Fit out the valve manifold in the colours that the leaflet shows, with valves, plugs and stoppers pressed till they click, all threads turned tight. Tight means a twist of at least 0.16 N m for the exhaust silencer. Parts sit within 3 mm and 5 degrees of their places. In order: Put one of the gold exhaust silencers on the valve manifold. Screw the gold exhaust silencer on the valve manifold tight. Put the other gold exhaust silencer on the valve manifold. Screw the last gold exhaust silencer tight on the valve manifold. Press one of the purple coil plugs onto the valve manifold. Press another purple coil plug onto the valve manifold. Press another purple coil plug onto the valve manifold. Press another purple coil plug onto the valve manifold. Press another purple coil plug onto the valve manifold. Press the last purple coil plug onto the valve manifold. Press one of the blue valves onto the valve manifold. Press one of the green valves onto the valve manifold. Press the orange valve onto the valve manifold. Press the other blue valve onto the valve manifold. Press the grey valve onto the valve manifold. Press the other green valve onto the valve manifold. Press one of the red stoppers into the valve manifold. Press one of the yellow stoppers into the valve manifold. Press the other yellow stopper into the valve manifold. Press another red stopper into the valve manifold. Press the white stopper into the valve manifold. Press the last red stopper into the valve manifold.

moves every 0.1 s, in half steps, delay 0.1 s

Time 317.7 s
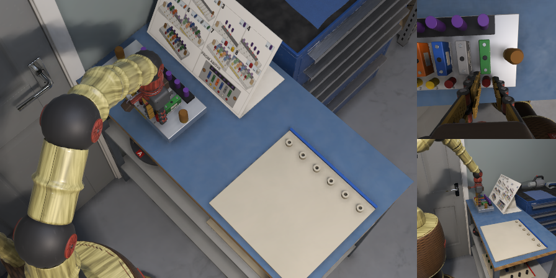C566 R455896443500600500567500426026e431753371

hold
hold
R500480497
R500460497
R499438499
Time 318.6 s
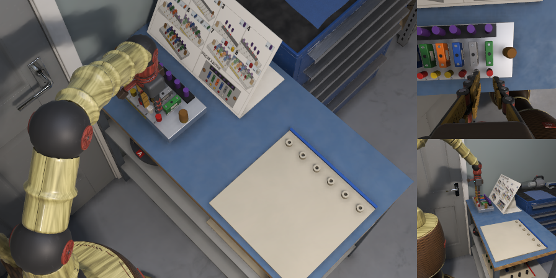C566 R452876447501600500567500426026e427746364

R461442541499500501540
R467456535500500500540
R475466523501500501540
R483476512501500501540
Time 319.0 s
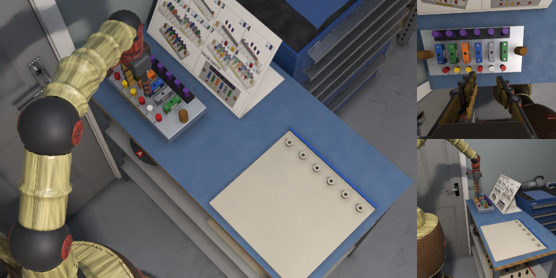C566 R445867455500600500567500426051e423745365

R492484506500500500540
R496492502500500500540
R499498499500500500540
R500498497500500500540
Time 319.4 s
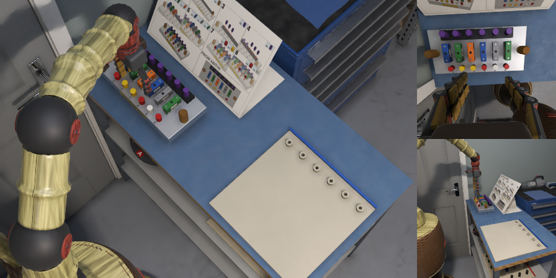C566 R444866456500600500567500426086e423745365

R498496496500500500540
R498496496501500501537
hold
hold
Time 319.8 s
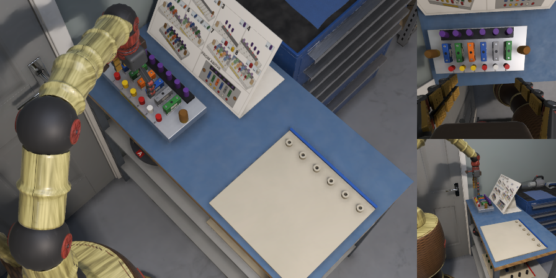C566 R444866456500600500567500426117e423745365

R500496497
hold
hold
hold
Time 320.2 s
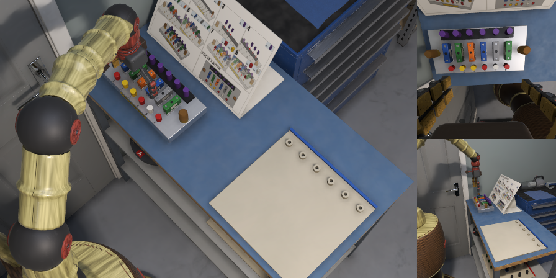C566 R444866456500600500567500426132e423745365

hold
hold
hold
hold
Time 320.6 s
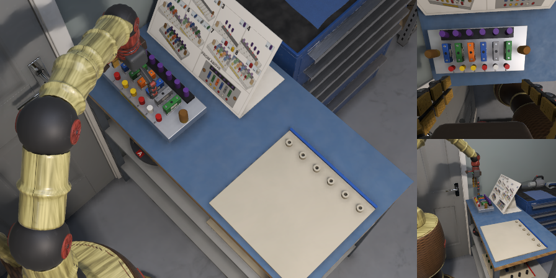C566 R444866456500600500567500426132e423745365

hold
hold
hold
hold
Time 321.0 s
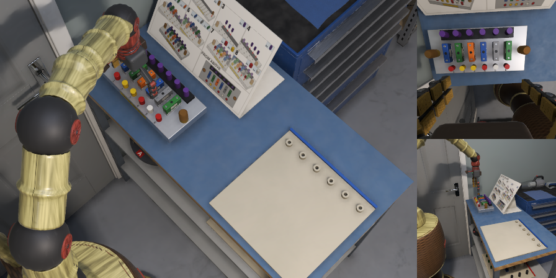C566 R444866456500600500567500426132e423745365

done
